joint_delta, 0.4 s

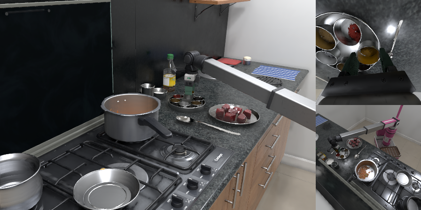R joints 60 99 362 362 0 -99 150, 569 -1081 64, 1 -1 -100, -50 -87 0, 55. Camera 1086 438 622, -20 -90 -38, -98 21 3

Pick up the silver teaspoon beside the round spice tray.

R539515502502747493547495
